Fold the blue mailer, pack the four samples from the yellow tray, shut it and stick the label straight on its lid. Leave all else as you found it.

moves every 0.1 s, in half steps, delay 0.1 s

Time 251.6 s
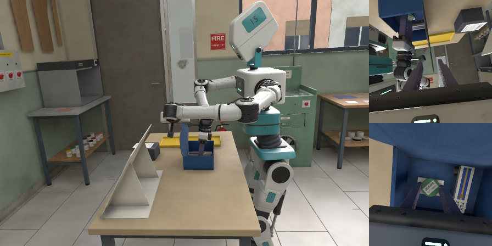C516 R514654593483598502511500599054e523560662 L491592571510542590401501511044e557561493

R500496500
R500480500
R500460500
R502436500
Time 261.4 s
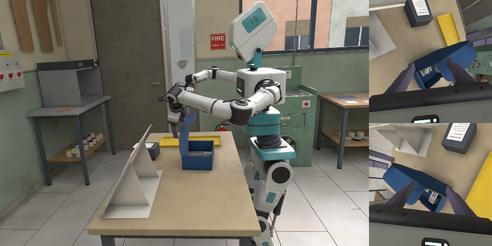C516 R497603636484579440487558580094e551547739 L488603578501578562534441573094e551564498

R499526494 L501528508
R500520498500504502500 L501522504500498500500
R504516500500516500500 L504516500498486500500
R508510501500528498495 L508510497498472500495
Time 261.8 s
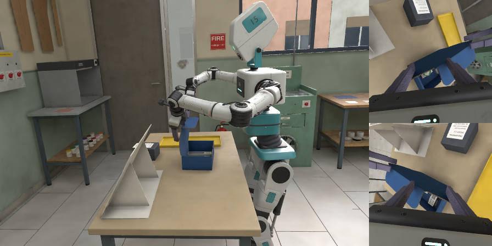C516 R497607635481578440489559580095e549548738 L489607580500578563533441574094e551566498

R512506499502534500500 L512506497498466500500
R512506499502534500493 L512506497498466500493
R508506497498532500500 L510506501502470498500
R506508497496528498494 L508506503506472499491
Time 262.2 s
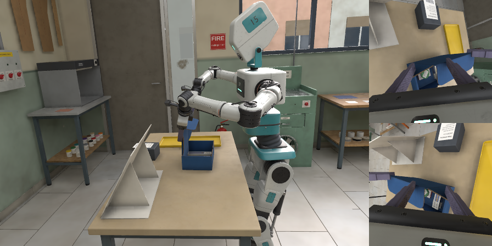C516 R499607634468577445507560580089e551546739 L491607579485577562516440579089e559566493

R507508495494526497500e496496498 L510508503506474497500
R507510495494524497495 L510510503504476497495
R507510495494520497500 L507510505507480495500
R505510493493518495494 L507510505507484493494
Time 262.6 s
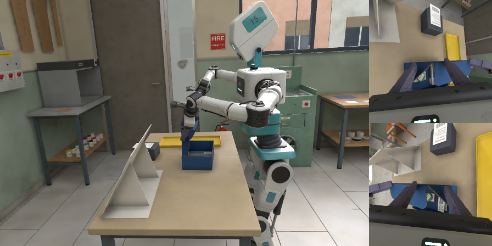C516 R500607633458574447520565574081e552546740 L492607580474574562502436577081e565565489

R503510492491516495500 L505510507507484493500
R503510492491514495495 L505510507509486491494
R503510490489512495500 L507510507511488489500
R503510490485510494497 L507510507513490490497
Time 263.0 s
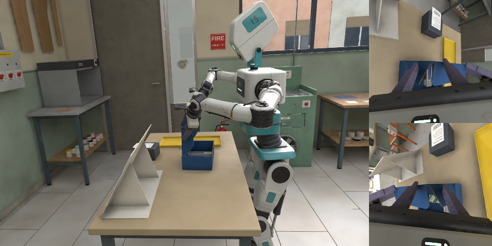C516 R501607632453570446529570565073e552549740 L493607581470570565491430571072e569565487

R505510489483508494497 L507510509515492490500
R505510489483504494497 L509510509516496488497
R513510490483488490500 L515510508514510486500
R521512491486474484497e521486513 L522512505510524483497
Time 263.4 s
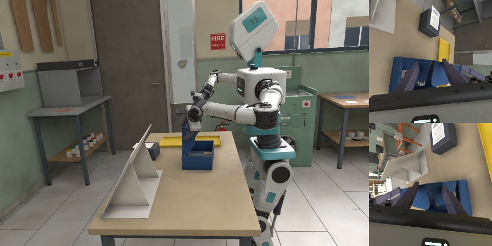C516 R502607630452563438532578554069e555554743 L495607582472563572484423561069e572566486

R523512493488470484500e513484506 L524512503508532481500
R521514494488470486490e509506505 L524514501508532483500e468514516
R525516495489472491500e507522505 L528514501507528489500e478510511
R527520497495478493507e505524505 L528516499505524493500e489510507
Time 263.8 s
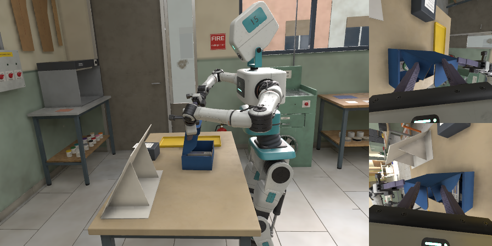C516 R507607629473558423527581552060e559553745 L500608582495558581489419558067e568569488

R516518498500488496500e500514500 L518512500e491504505
R504514500502496498500e498502500 L506508503
hold
hold
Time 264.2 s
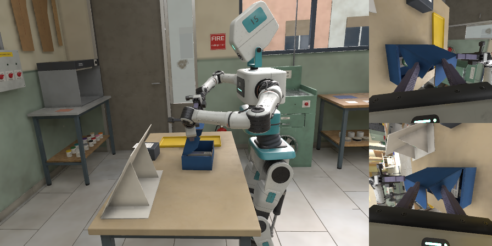C516 R511609628480557420524582552068e560556746 L503609582503557582492418557066e567570489

hold
R498500500500500500500 L498502500500500500500
hold
hold
